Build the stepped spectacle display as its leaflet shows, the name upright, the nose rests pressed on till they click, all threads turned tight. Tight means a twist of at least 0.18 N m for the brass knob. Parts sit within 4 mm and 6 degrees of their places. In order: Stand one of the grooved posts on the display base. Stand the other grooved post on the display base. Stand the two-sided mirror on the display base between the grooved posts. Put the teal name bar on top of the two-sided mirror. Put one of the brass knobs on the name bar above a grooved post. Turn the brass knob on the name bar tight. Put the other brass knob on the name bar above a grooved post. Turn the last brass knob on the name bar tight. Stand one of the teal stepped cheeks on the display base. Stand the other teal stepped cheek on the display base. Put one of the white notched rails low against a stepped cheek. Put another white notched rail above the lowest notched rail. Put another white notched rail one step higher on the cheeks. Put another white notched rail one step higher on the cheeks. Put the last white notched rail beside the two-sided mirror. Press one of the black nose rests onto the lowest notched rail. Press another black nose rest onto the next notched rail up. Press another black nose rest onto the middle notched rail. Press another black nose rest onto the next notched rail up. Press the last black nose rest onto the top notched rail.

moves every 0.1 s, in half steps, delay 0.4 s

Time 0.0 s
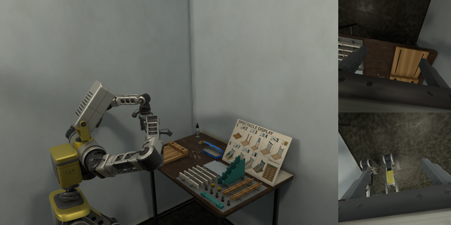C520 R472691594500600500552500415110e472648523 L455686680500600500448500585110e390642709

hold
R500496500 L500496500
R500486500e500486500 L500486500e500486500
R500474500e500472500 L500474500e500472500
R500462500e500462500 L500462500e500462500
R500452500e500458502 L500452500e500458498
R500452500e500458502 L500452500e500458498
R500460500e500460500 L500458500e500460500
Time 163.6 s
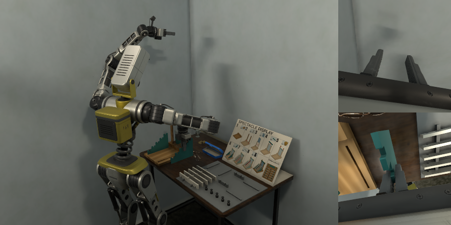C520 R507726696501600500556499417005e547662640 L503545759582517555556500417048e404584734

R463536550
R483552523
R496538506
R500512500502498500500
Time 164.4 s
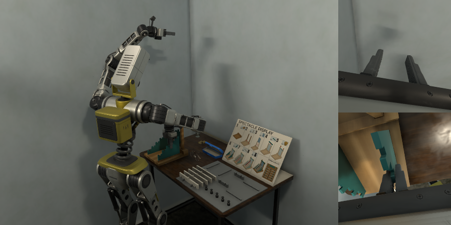C520 R489735719501600500556500417005e533671663 L503545759582517555556500417048e404584734

R498506500504502496500
R496508498502500496500e498498504
R498508498e498496504
R498504498
R496502498
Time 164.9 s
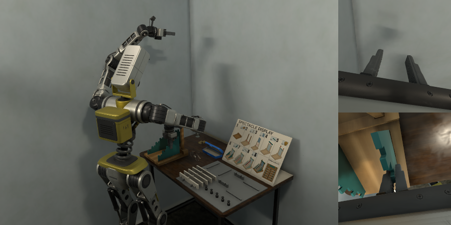C520 R489735719502600501556500417005e533671663 L502545759582517555556500417048e404584734

R498504500498500504500
R502508500496500506500
R502510500
R500510500
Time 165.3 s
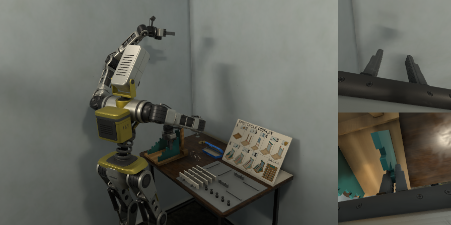C520 R488737718503600502556500417005e533671663 L502545759582517555556500417048e404583734

R500508502
R502508502
hold
hold
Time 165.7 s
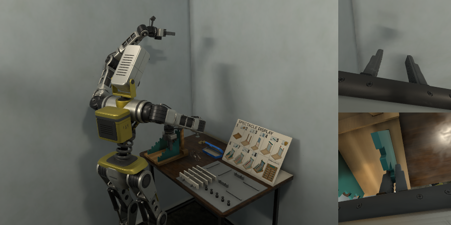C520 R489738719501600500556500417005e533672663 L503545759582517555556500417048e404583734

hold
R500504498498500500519
hold
R500502500
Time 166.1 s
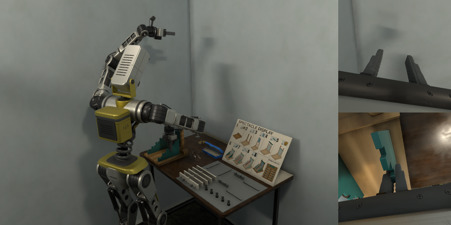C520 R489739719500600500556500417005e532672663 L502545759582517555556500417048e404583734

hold
hold
hold
R500480500
R500458500
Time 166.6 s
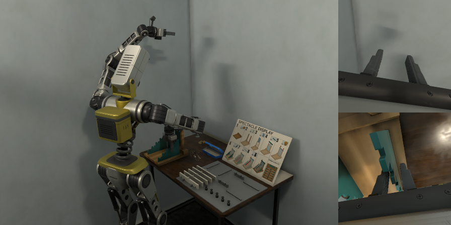C520 R489740719500600499556499417024e532672663 L502545759582517555556500417048e404583734

R500438500
R502426494500500502500
R510430471498500504500
R519448445496500504500e538472462
R527478420496500504500
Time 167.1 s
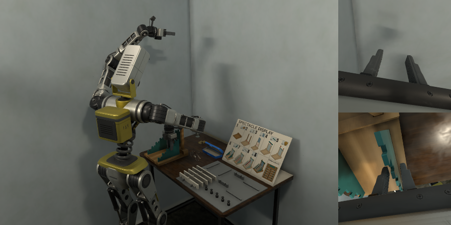C520 R489731719500600500556500417024e534669663 L502545759582517555556500417048e404583734

R532506406496500504496
R534520400496500506500
R534526400494500506500
R534528402494500504500
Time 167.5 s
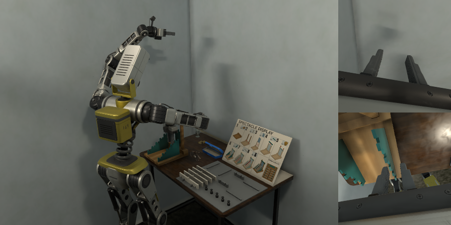C520 R492720710498600499556500417024e542664654 L502545759582517555556500417048e404584734

R534526402496500504500
R534526402496500504500
R534528400496500504500
R534528402496500504500
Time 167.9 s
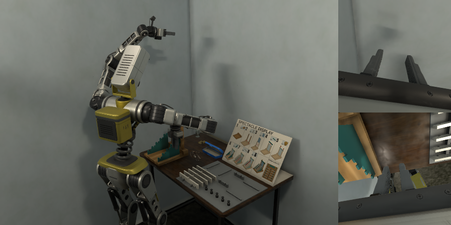C520 R499724688494600496556500417020e548663632 L503545759582517555556500417048e404584734

R534526402494500506500
R534526402
R532528404496500504500
R528536424496500504500
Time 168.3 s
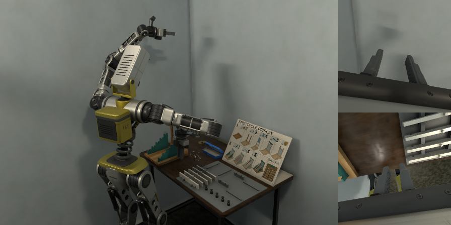C520 R506730666490599494556500417020e549656608 L503545759582517555556500417048e404584734

R521542449
R510528473498500502500
hold
hold
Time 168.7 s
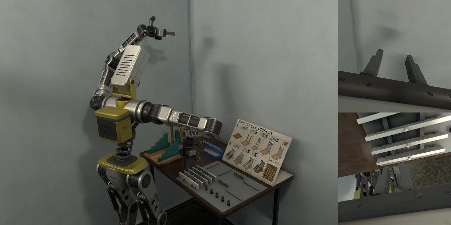C520 R514737645487599491556500417020e545645592 L502545759582517555556500417048e404584734

hold
hold
R500500500
R498510500
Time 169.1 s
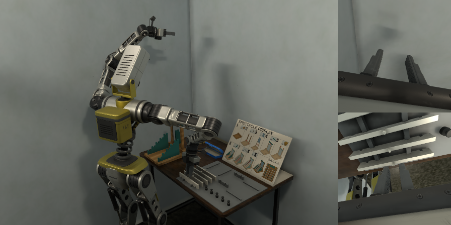C520 R515742640485598490556500417020e544645591 L502545759582517555556500417048e404584734

R498528502
R500532502
R500518502
R500506500
hold
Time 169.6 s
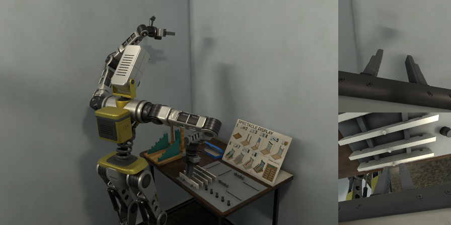C520 R515744640485598490556500417020e545647592 L502545759582517555556500417048e404584734

hold
R500500500500500500480
hold
hold
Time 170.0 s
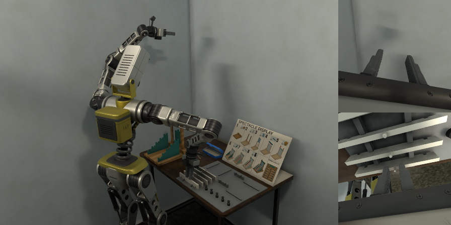C520 R515747640485598490556500417020e545648593 L502545759582517555556500417048e404584734

hold
hold
hold
R500478500
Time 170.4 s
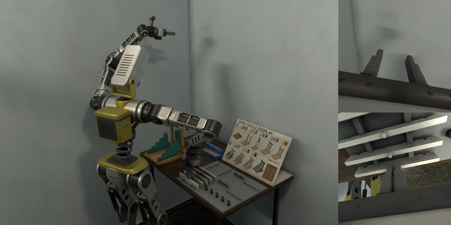C520 R515747640485598490556500417005e545648593 L502545759582517555556500417048e404584734

R496458504
R478452529
R459458559
R446472577e518550571
R441488584e519558591
R441492588
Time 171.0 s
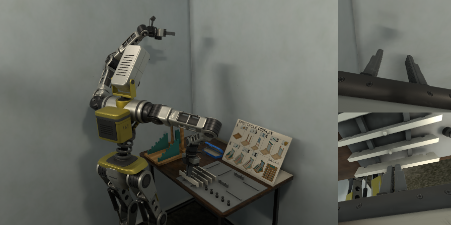C520 R514741641485598490556500417005e545647592 L502545759582517555556500417048e404584734

R441492588
R439494586
R439494586
R439492588
